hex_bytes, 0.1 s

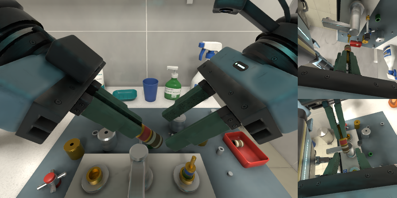R 37 138 125, -71 70 1, 0 -1 100, 44. L -25 129 120, 71 71 1, -1 -1 100, 7. Base. Camera 360, 0 58 82, 100 0 0

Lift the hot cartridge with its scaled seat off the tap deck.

8097E78528008008009A5800800800800800800FFF800800800
